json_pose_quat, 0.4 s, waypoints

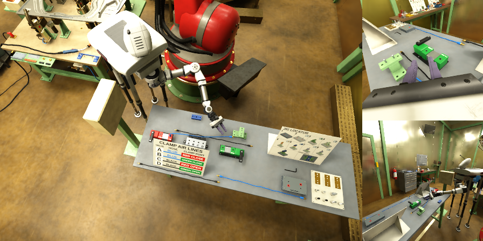R 944 136 132, 94 -9 -32, -6 -99 10, 29. Base. Camera 1109 -468 1615, -30 26 -92, 69 73 -2
{"arm": {"position": [0.944, 0.136, 0.132], "rotation": [0.061, 0.813, 0.005, 0.580], "gripper": 0.029}, "base": [0.000, 0.000, 0.000]}

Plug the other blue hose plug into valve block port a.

{"arm": {"position": [0.971, 0.162, 0.101], "rotation": [-0.049, 0.865, 0.187, 0.462]}}
